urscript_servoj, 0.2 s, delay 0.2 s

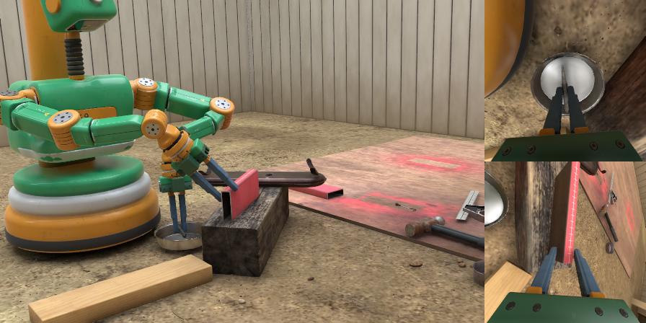R joints 77 -11 -69 42 -100 56 -87, 472 166 187, 22 63 -75, 66 46 59, 35. L joints 62 58 -97 136 50 -77 65, 266 155 51, 13 -4 -99, 31 95 0, 10. Torso joints 32. Camera 1535 -560 537, -79 58 -21, 60 80 -5
servoj([1.3403, -0.1985, -1.2117, 0.7349, -1.7368, 0.9845, -1.5141]) # right
rq_move(144) # right
servoj([1.0828, 1.0143, -1.6889, 2.3706, 0.8715, -1.3429, 1.1281]) # left
rq_move(222) # left
set_torso([0.032])

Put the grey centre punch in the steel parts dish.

servoj([1.3349, -0.2015, -1.2149, 0.7269, -1.7402, 0.9791, -1.5187]) # right
rq_move(152) # right
servoj([1.0234, 0.9889, -1.7115, 2.3014, 0.8091, -1.2907, 1.1378]) # left
rq_move(171) # left
